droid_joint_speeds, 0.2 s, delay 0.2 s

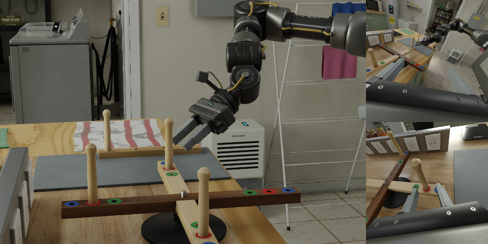R joints 100 50 -114 119 -31 -45 -52, 630 -253 1040, 81 17 -56, 20 -98 0, 44. L joints 37 56 -5 135 -58 20 -88, 422 188 1199, 23 -94 -24, -97 -25 4, 110. Torso joints 769. Camera 1012 909 1389, -30 -92 -24, -95 31 0

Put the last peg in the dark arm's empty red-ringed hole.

[0.07, 0.35, 0.04, -0.31, 0.02, 0.31, -0.22, 0.60, 0.00, 0.00, 0.01, 0.02, 0.00, 0.00, 0.02, 0.00, 0.000]
